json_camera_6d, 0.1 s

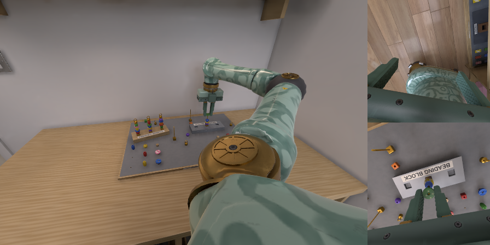R 120 -46 700, 0 85 53, 99 -7 11, 21. L -302 680 239, 0 85 53, 28 -50 82, 110. Base. Head -74 32. Camera 1286, 0 -85 -53
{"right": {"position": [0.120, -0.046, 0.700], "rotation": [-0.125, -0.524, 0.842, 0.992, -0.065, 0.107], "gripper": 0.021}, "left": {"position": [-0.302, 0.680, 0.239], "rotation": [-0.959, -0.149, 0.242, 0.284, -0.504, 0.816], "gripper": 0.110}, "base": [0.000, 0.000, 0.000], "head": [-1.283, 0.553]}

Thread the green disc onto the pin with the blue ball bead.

{"right": {"position": [0.121, -0.032, 0.709], "rotation": [-0.124, -0.524, 0.842, 0.992, -0.065, 0.106], "gripper": 0.000}, "left": {"position": [-0.301, 0.680, 0.239], "rotation": [-0.959, -0.149, 0.242, 0.284, -0.504, 0.816], "gripper": 0.110}, "base": [0.000, 0.000, 0.000], "head": [-1.281, 0.554]}
